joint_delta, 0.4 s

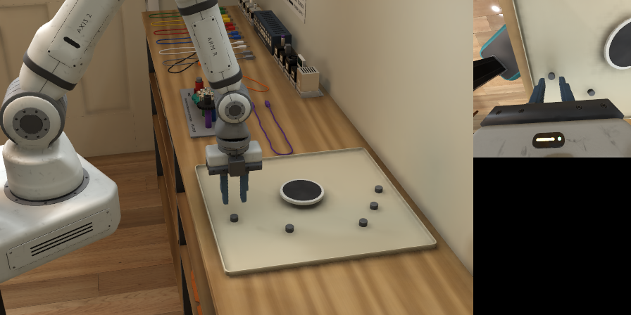R joints 30 30 133 3 17 86, 387 -189 62, 1 1 -100, 87 -49 0, 28. Torso joints 580. Base. Camera -367 -1116 837, 55 67 -49, 77 -64 -1

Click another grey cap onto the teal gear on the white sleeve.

R511524498484478499500 B500500500
